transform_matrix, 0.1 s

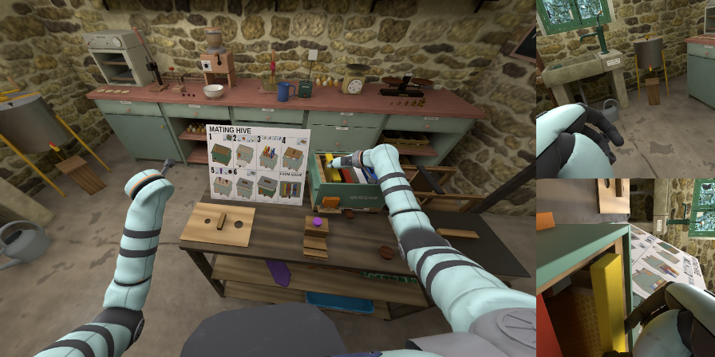R 616 -343 1067, 67 -9 -73, 14 99 1, 11, tips 12 23 104, 13 57 105, 6 37 53. L 497 301 1135, 57 -5 -82, -19 -98 -7, 23, tips 14 -14 91, 14 -64 91, 5 -36 62. Base. Head -6 45. Camera 76 -10 1567, 70 -8 -71, -11 -99 0
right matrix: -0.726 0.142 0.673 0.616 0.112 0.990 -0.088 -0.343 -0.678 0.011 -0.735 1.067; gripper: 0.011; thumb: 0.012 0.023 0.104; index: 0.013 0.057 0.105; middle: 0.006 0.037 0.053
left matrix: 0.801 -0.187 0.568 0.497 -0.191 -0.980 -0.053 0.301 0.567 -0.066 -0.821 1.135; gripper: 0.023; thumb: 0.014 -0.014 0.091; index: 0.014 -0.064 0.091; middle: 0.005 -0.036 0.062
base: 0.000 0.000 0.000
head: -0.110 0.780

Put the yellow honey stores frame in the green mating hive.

right matrix: -0.727 0.142 0.672 0.617 0.107 0.990 -0.092 -0.342 -0.678 0.005 -0.735 1.065; gripper: 0.000; thumb: 0.015 0.049 0.094; index: 0.017 0.031 0.094
left matrix: 0.801 -0.187 0.569 0.497 -0.191 -0.980 -0.053 0.301 0.567 -0.066 -0.821 1.135; gripper: 0.024; index: 0.013 -0.065 0.092
